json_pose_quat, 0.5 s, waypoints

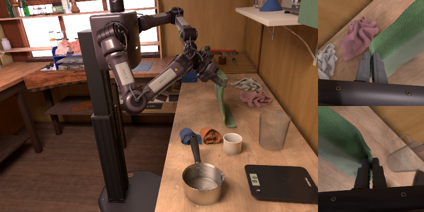R 564 -117 1106, 75 0 -67, 47 -70 53, 4. L 566 110 1106, 75 0 -66, -47 -70 -53, 4. Base. Camera 408 -1233 1514, -13 90 -42, 99 11 -7
{"right": {"position": [0.564, -0.117, 1.106], "rotation": [0.159, 0.843, 0.350, 0.377], "gripper": 0.004}, "left": {"position": [0.566, 0.110, 1.106], "rotation": [0.158, -0.842, 0.351, -0.379], "gripper": 0.004}, "base": [0.000, 0.000, 0.000]}

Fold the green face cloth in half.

{"right": {"position": [0.525, -0.118, 1.073], "rotation": [0.150, 0.851, 0.353, 0.357], "gripper": 0.002}, "left": {"position": [0.527, 0.110, 1.072], "rotation": [0.153, -0.850, 0.353, -0.360], "gripper": 0.002}, "base": [0.000, 0.001, 0.000]}
